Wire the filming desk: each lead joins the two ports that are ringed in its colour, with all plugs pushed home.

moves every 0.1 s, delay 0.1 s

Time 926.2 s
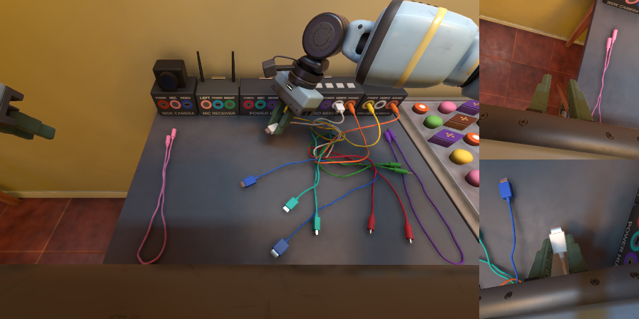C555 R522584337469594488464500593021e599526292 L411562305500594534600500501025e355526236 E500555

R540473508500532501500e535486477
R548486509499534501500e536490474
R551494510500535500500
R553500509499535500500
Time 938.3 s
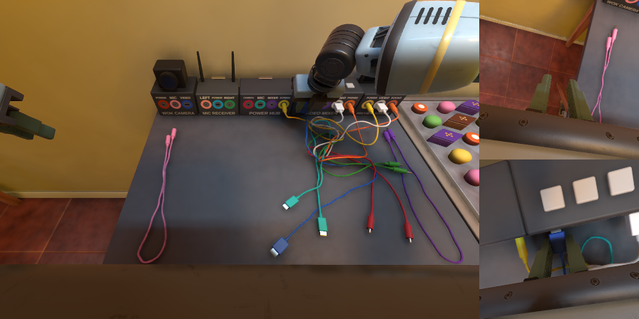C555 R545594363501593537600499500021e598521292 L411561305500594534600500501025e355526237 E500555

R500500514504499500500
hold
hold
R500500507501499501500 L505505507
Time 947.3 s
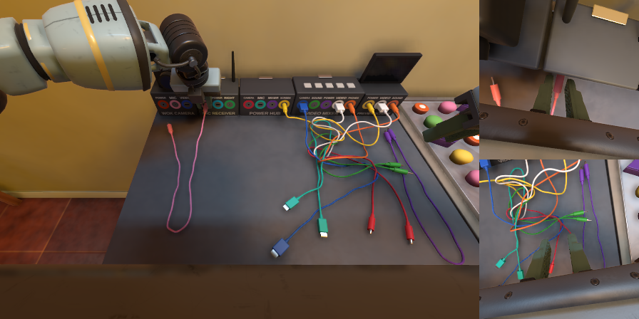C555 R585562306500594534600500501027e642526238 L472590360500594535600500501024e409525295 E500555

L466482471499485499500
L456495468498479499500
L457506474499479500500
L464515482499482500500
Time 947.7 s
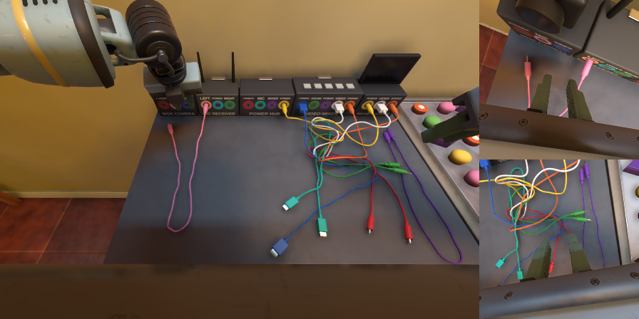C555 R585562307500594534600500501027e642527239 L457584348492594533597499524024e395521288 E500555

L477519492499488500500
L488518500499494501500
L496511502
L499504501
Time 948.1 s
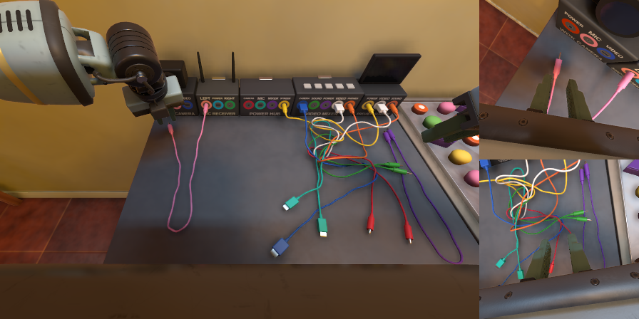C555 R585562307500594534600500501027e642526239 L448592345487594531592500538024e392524287 E500555

hold
hold
L499507502
L498516505
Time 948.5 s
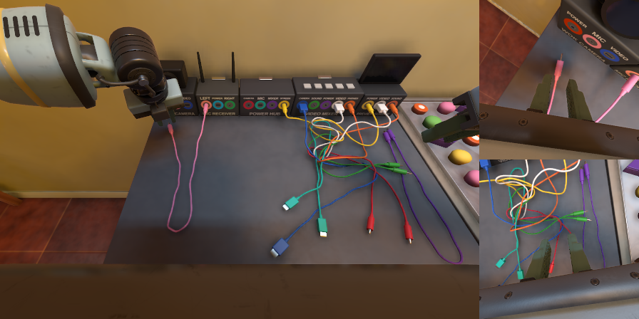C555 R585562307500594534600500501027e642527239 L448593345487594531592500538024e392525287 E500555

L496525508e502510503
L495528509e504511504
L496522507
L498514505
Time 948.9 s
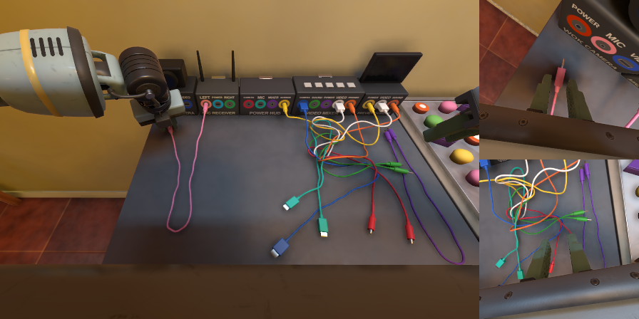C555 R585562307500594534600500501027e642526238 L446603348487594531592500538024e393529288 E500555

L499508502
hold
hold
L500502501500500500476
hold
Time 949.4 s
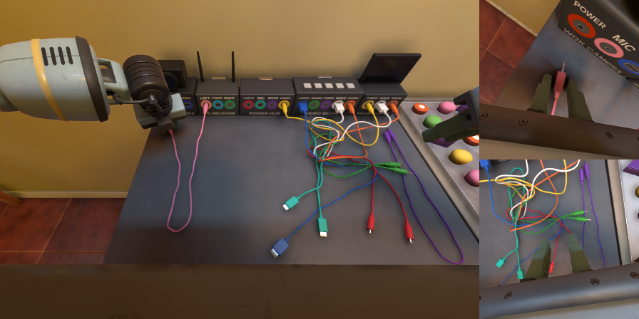C555 R585562307500594534600500501027e642526239 L446605349487594531592500538021e393530289 E500555

hold
hold
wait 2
L501495498
L502488496500502500500
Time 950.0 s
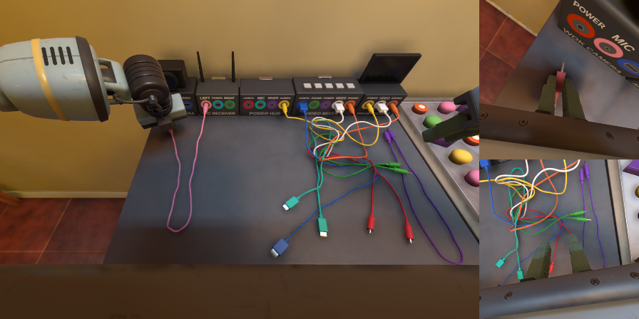C555 R585562307500594534600500501027e642526239 L446605349487594531592501538011e393530289 E500555

L504479497501509500500
L505476499500517500500
L506480507500523500500
L506488514500525500500
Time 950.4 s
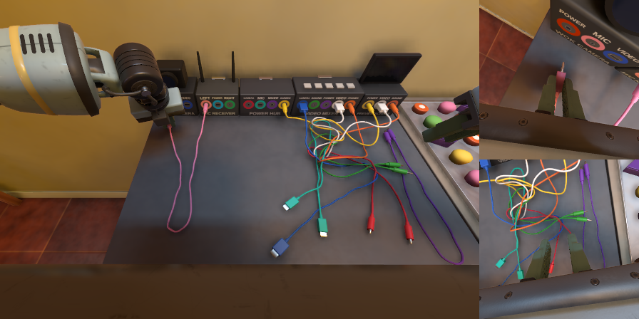C555 R585562307500594534600500501027e642526239 L448596348492594533598500522011e390526287 E500555

L504495518500517500500
L502500516500508500500
L502501510
hold
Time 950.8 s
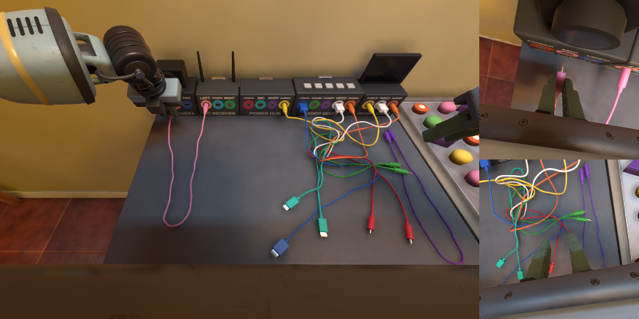C555 R585562307500594534600500501027e642526238 L449594355500594534600500500011e392527287 E500555

hold
hold
L500500502501500500500
L500500504
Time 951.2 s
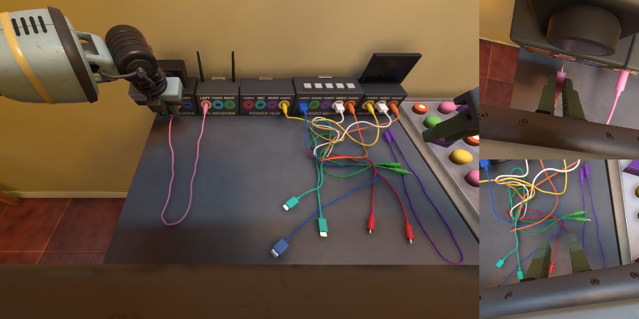C555 R585562307500594534600500501027e642526239 L450594356500594535600500500011e392527288 E500555

L500500505
L500500506
L500500509
L500500512501500500500
